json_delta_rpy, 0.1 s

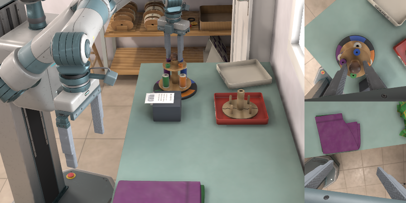R 515 -506 366, 0 0 -100, 0 -100 0, 128. L 433 383 163, 0 0 -100, 98 -20 0, 46. Base. Camera 1014 -1248 1031, -33 78 -53, 93 36 -5

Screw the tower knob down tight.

{"left": {"position": {"x": -0.6, "y": -0.3, "z": 0.0}, "rotation": {"roll": 0.2, "pitch": 0.0, "yaw": 0.1}, "grip": 0.05}}
